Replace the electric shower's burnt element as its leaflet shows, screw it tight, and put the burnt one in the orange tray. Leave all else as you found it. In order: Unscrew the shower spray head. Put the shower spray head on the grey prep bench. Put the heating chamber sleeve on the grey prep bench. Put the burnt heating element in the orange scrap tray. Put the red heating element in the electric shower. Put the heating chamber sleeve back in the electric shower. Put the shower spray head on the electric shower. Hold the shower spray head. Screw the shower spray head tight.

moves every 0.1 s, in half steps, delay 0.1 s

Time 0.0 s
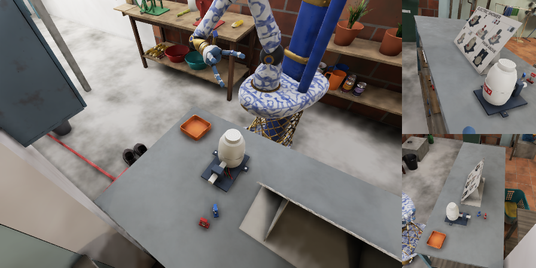C550 R522614436550507414417534455142t500418647i571541647m429541647e548552496

hold
R501498494504500498500t500506500i495497500m505497500
R500496484512502497500t500512500i490494500m510494500
R501492472522502496500t500511500i490494500m510494500
R504490464529502493500t500509499i491495499m509495499
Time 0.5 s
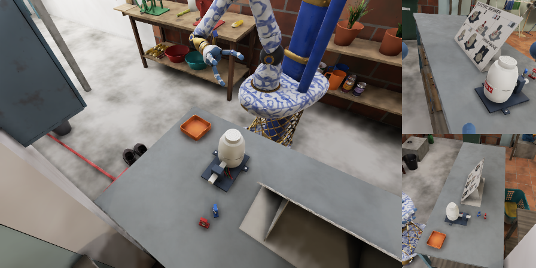C550 R522614433549512414418539459129t500427647i563536647m437536647e549551495

R502490460533506491500t500506500i491495500m509495500
R502490458535508491500t500505500i490495500m510495500
R502490458535508493500t500506500i490494500m510494500
R500490456533508493500t500507500i490494500m510494500
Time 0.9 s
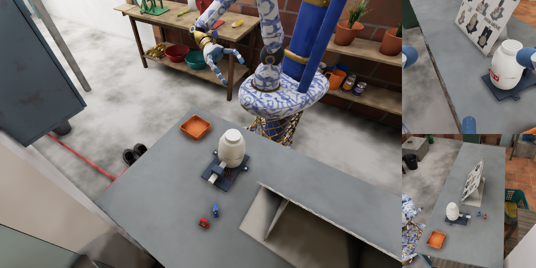C550 R522612424547531418419553474106t500436647i551530647m449530647e558547488

R502492456533510493500t500508500i490494500m510494500
R502492456533512495500t500508500i491495500m509495500
R502492456533512495500t500508500i496498500m504498500
R502494458533512493500t500508500i497498500m503498500
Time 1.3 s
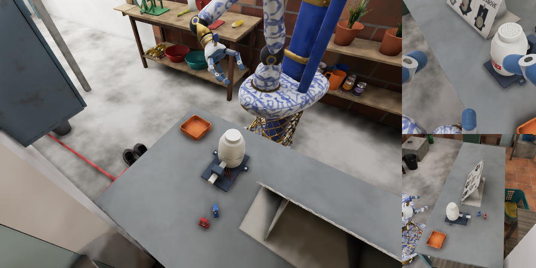C550 R523611415544547424420560492084t500445647i541524647m459524647e565545483

R502496456533514495500t500508500
R502496456532516497500t500503500i492495499m508495499
R502496456532516497500t500512498i481489495m519489495
R502496456532518497500t500503500i498499500m502499500
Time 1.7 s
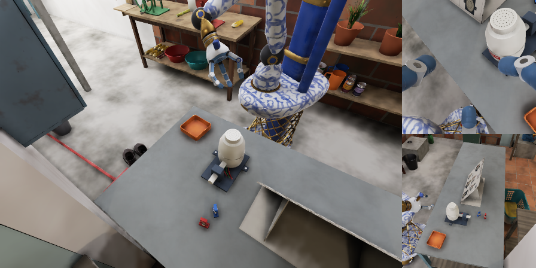C550 R523610405538566435424562519068t500454647i535520646m465520646e568545480

R502496456530520499500i507504501m493504501
R502498456530520499500
R503500454530520499500t500498500
R503500454530520501500
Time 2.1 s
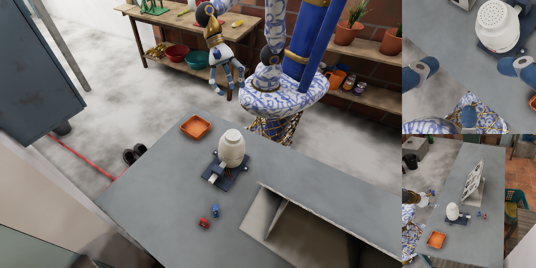C550 R523610395531580448429556544069t500457647i537521646m464521646e567545477

R505500454528520503500
R503502454528522505500
R502502456528524505500
R504504456528524505500
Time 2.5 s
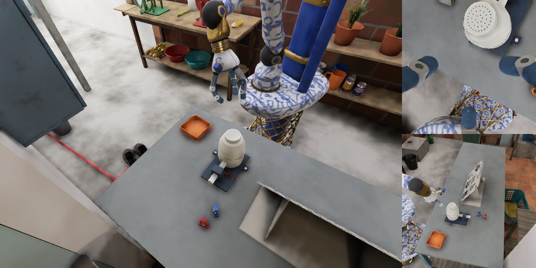C550 R523611385522590463437542565071t500456647i538522646m462522646e561547473

R505506454527524507500
R503508454527524509500
R502510456525524509500
R502512456523524508500
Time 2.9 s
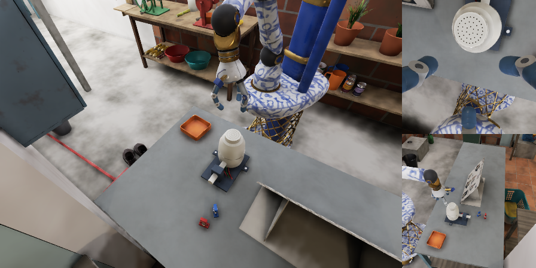C550 R524612376512597480450524583071t500456647i538522646m462522646e554551462

R504514458523524510500
R504516460523524512500
R503514468519520512500
R502512476513514509500
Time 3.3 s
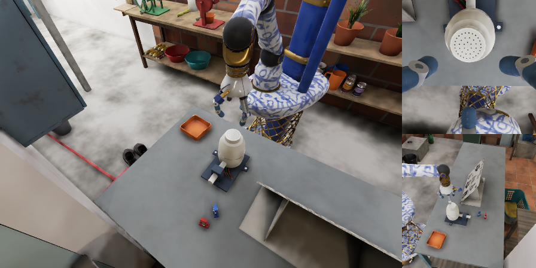C550 R524616367503600496465505594071t500456647i538522646m462522646e550558448

R503506488506508505500
hold
R500500500
hold
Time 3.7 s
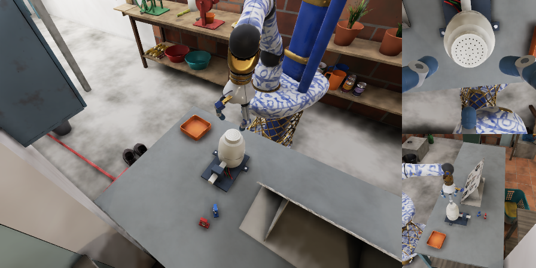C550 R524617365500600500470500595071t500456647i538522646m462522646e550561442

hold
R498510500
R494528497e488506499
R494546495e486508501
R494556495498500500500
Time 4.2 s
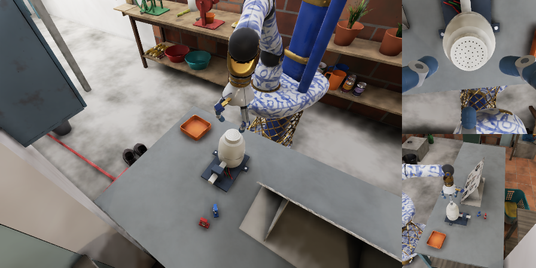C550 R524619365500600500470500595071t500456647i538522646m462522646e549562442

R496558498
R500552498
R500544500
R500534500
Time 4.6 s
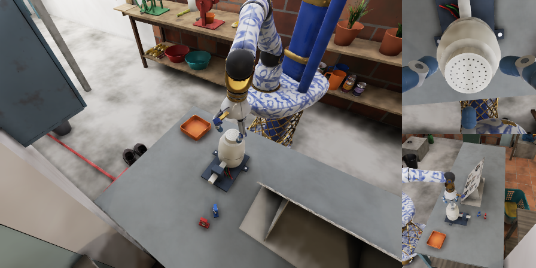C550 R523632364500600499470501595071t500456647i538522646m462522646e547563441

R500522502
R500510500
hold
hold
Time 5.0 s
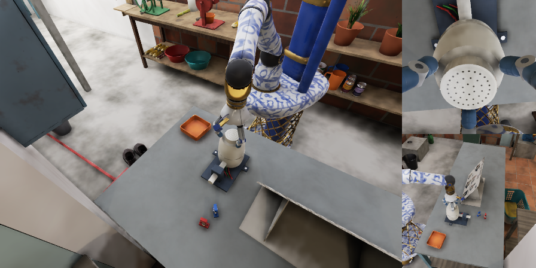C550 R523638364500600499470501595071t500456647i538522646m462522646e547564441

hold
Rt500506500i495497500m505497500
Rt500512500i490494500m510494500
Rt500512500i490494500m510494500
Rt500504499i495497499m505497499
Rt500514495i482490493m518490493
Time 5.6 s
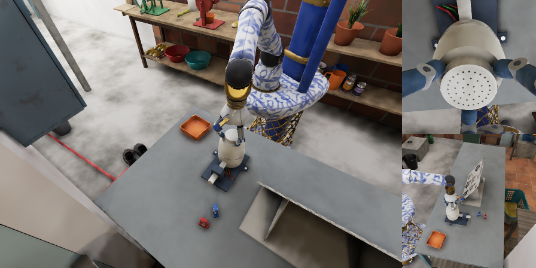C550 R523638364500600499470501595055t500464647i531518647m470517647e547564441

Rt500527489i468481483m532482483
Rt500533485i461478476m538478476
Rt500532485m537479477
R500500502500492500500
R500500502500478500500
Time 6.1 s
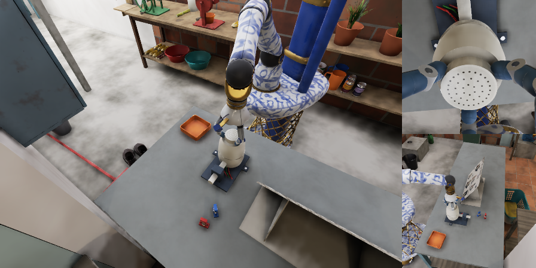C550 R523638364500600499469501595051t500466646i529517646m471516646e547564441

R500498502498460500500i463477477
R502498502498440500500
R504500502498420500500i468474478m542484477
R504500502498404500500e477506510
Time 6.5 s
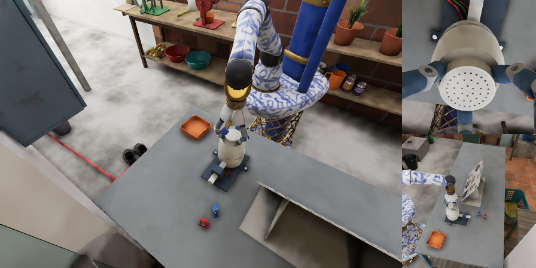C550 R522638363500600499439500579051t500466646i525519646m468513646e546564441

R504500502498396500500
R502500502498396500500
R502500500500398498500
R502500500500398498500i464476476m538481477e475514508
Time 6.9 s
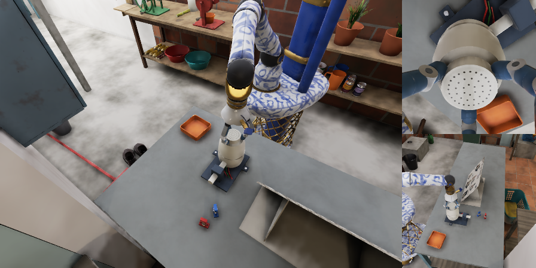C550 R523638364499600499401499513051t500467646i529517646m472517646e542565443

R502500500500398498500
R502500500500400498500
R502500500500398498500
R502498500500398498500e473516505
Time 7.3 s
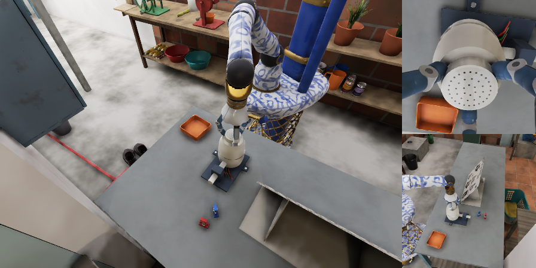C550 R523637364499600499420498440051t500467646i529517646m472517646e537568444

R502498500500398498500
R502500500500400498500
R504500500500400500500e478520502
R504500502502400500500
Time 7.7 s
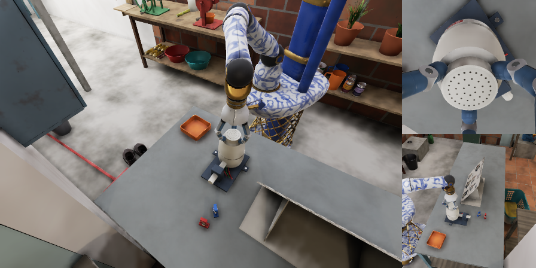C550 R523637364499600498485498401051t500467646i529517646m471517646e532571445

R504498502502398500500
R504498502502400500500
R504500502500398500500e476524500
R504500502500398500500
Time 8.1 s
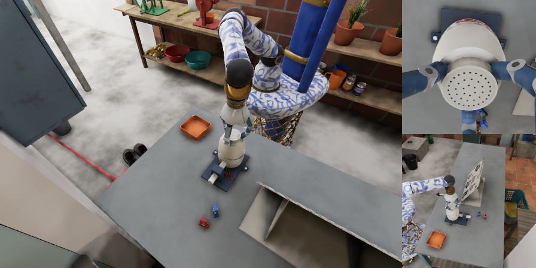C550 R523637364500600498558499419051t500467646i529517646m471517646e528575446

R504500502502400500500
R504498502502400500500
R504498502500398500500e482522498
R504500502500398502500
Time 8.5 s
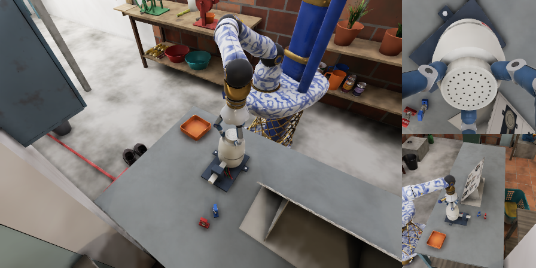C550 R523637364501600499599499483050t500467646i529517646m471516646e524580446

R504500502500398502500
R504500502500398500500e486522499
R502500502500400500500
R502500502498400502500t500531486i465476477e486522499
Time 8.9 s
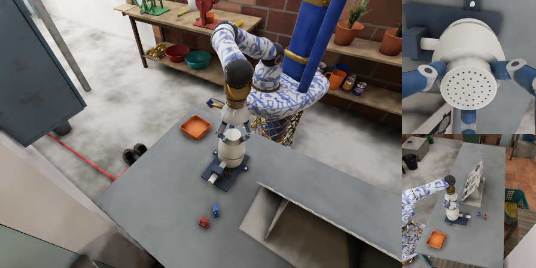C550 R523637364501600499582500557051t500466646i529517646m471516646e520584445

R502500502498408500500
R502500502500424500500
R502500502498450500500
R502500502498480500500
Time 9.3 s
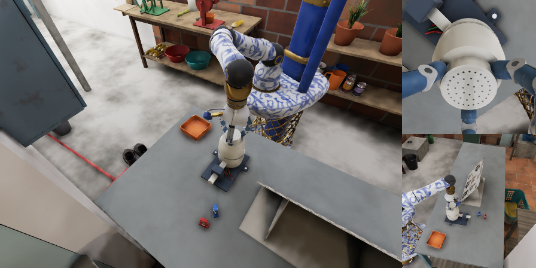C550 R523637364500600500532500595051t500466646i530516646m472516646e519588444

hold
hold
R502500502498504500500t500523491i473482486m528486486
R502500502500508500500t500507498i491494497m509496497
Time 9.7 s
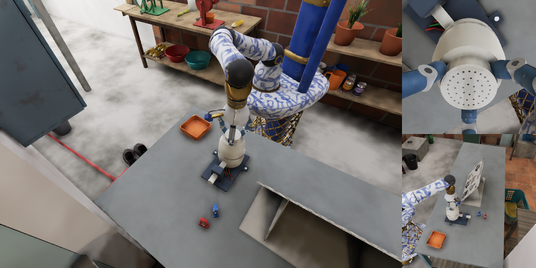C550 R523637364500600499528501596051t500466646i530516646m472516646e518589444

R500498502500508500500t500499500i500501500m499500500
R500498500498512500500t500499500i500502500m499500500
R500498502498534500500t500499500i500502500m498500500e500496502
R500498500500558500500t500499500i501502500m498500500
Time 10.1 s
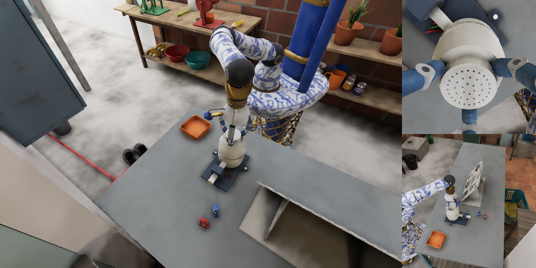C550 R523637364500600499536501593056t500463646i532516646m471518646e518588444

R500500500500580500500t500498500m497501500
R500500500500592500500e508484503
R500500500500598500500t500499500i501501500
R500500500500598500500i501501500m498501500
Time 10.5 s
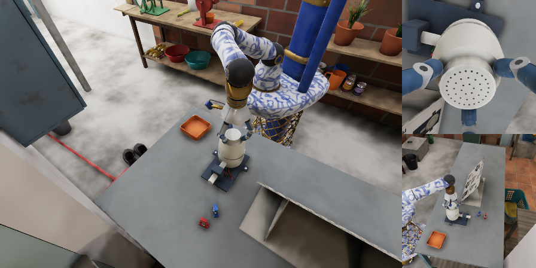C550 R523637364499600499579501561059t500461646i533518646m468518646e520585445

R500498502500598500500i501501500e514482501
R500498502500600498500t500499500
R500500500500600498500i501501501
R500500500500598500500t500499501m499501501e514482499
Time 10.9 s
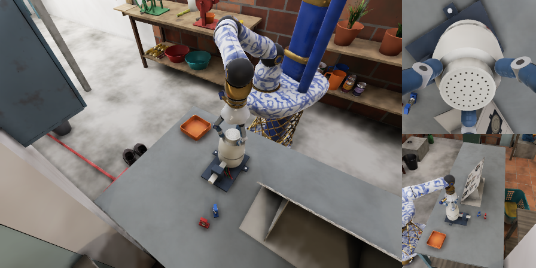C550 R523637364500600499598500480062t500461646i534519646m466519646e523581445

R500498500500598500500
R500500500500598500500
R500500500500600500500e516482500
R500498500500600500500
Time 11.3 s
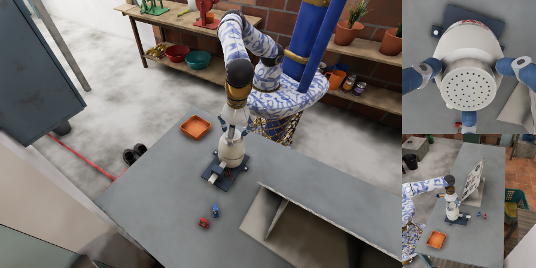C550 R523637364500600499557500418064t500460647i535520647m465520647e527576445

R500498500500598500500
R500498500500600500500
R500500500500598500500e514488499
R500500502500598500500
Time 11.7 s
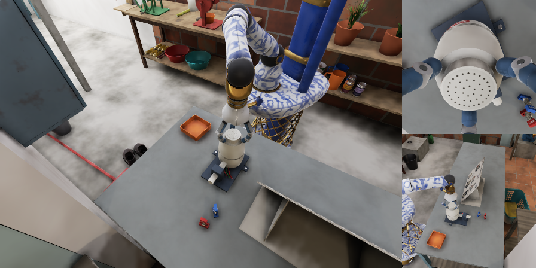C550 R523637364499600499485499401064t500460647i535520647m465520647e532572445

R500500502500598500500
R500498500500598500500
R500498500500600500500
R500500500498598500500e516490498
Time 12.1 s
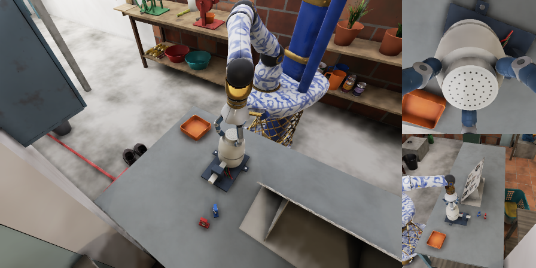C550 R523637364500600500421500439064t500460647i535520647m465520647e536569444

R500500500498598500500
R500500500500598500500
R500498500500600500500
R500498500500598500500e517490496
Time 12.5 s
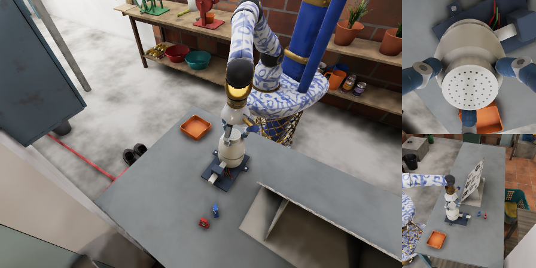C550 R523637364500600499401500511064t500460647i535520647m465520647e540566443

R500498502500598500500
R500500502500600500500
R502500500500600500500
R500498498500596500500e515496495
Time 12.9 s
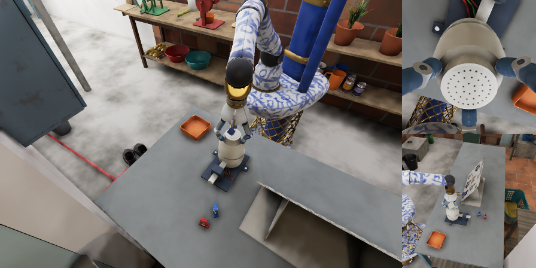C550 R523637364500600499436501577064t500460647i535520647m465520647e544564442

R500498500500584500500
R500500502500566500500
R500500500500538500500
hold
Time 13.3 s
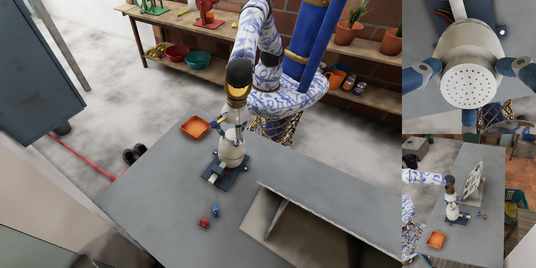C550 R523637364500600499488501599064t500460647i535520647m465520647e547563441

hold
hold
R500500502500496502500t500506500i495497500m505497500
R500500500500492500500
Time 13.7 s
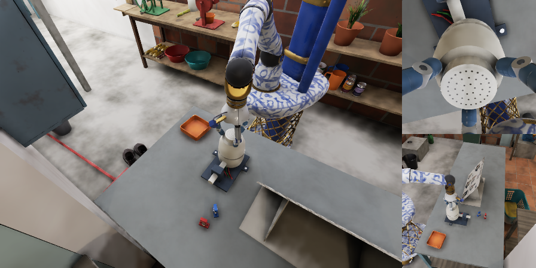C550 R523637364500600499490501600064t500460647i535520647m465520647e548563441

R500498500500492500500t500506500i495497500m505497500
R500500500500488500500t500503499i496498499m503498499
R502500502500468500500t500511496i487492495m513492495
R500500500500444500500t500519493i478486490m522488490
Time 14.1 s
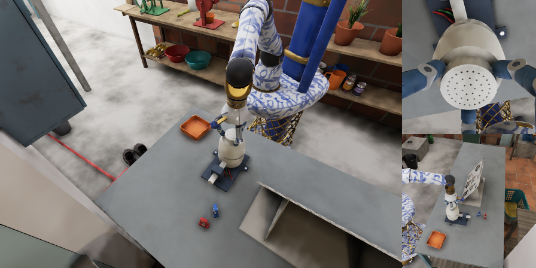C550 R523637364500600499480501598054t500464647i530518647m470517647e548563441

R502498500500422500500t500520493i477485490m523488490
R502498500500406500500t500520493i477485490m524488490e477508506
R502498500500402500500i477485489m524487490
R502498500500400498500m523487490
